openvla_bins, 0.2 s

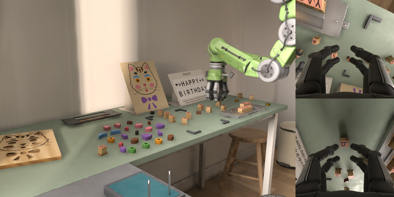R 393 -2 1650, -4 99 16, 76 14 -63, 29, tips 18 -23 147, 18 22 147, -18 22 147, -18 -22 146. L 335 -1 1468, 0 97 22, -52 19 -83, 27, tips 18 22 146, 18 -22 146, -18 -21 146, -18 21 146. Base. Camera 1170, 0 -98 -22

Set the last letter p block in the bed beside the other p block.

128 136 130 128 128 128 70 128 128 128 128 128 128 128 128 128 128 128 128 128 128 128 128 128 128 56 128 128 128 128 128 128 128 128 128 128 128 128 128 128 128
